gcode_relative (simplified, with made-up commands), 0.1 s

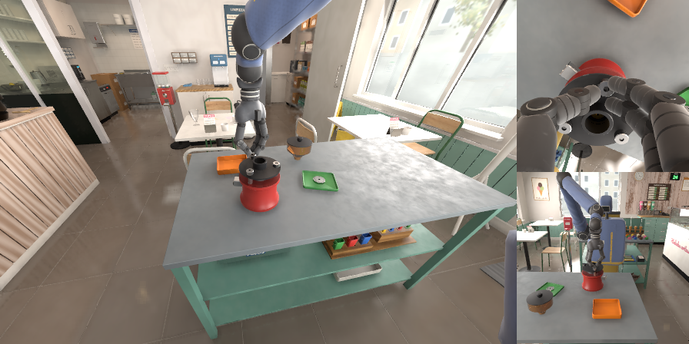R 720 -57 1039, 0 0 -100, 50 -87 0, 7, tips 0 -14 175, 15 16 178, -15 14 177. Camera 142 -13 1336, 82 -10 -57, -12 -99 0

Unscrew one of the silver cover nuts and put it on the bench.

G91 G1 X1.2 Y-1.9 Z-0.3 A0.0 B0.0 C-10.9 S12.4
M100 (thumb) 0.0 -0.9 1.1
M100 (middle) 0.0 1.4 0.9
